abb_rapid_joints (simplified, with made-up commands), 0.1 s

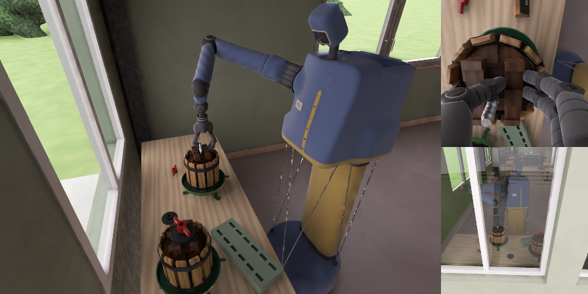R joints 114 56 -124 129 -71 3 -14, 574 -326 303, -2 1 -100, -99 11 2, 25, tips 0 -25 176, 15 22 178, -15 23 178. Torso joints 777. Base. Camera 890 893 1095, -27 -80 -54, -94 34 -4
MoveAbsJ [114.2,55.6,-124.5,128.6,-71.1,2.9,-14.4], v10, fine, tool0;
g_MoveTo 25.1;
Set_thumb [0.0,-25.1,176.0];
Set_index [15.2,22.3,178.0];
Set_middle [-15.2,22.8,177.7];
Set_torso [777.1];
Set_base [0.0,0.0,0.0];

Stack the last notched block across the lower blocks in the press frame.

MoveAbsJ [114.3,55.6,-124.4,128.7,-71.1,3.0,-14.4], v10, fine, tool0;
g_MoveTo 28.9;
Set_thumb [0.0,-27.6,176.0];
Set_index [15.2,24.9,178.0];
Set_middle [-15.2,25.4,177.7];
Set_base [0.0,0.1,0.0];
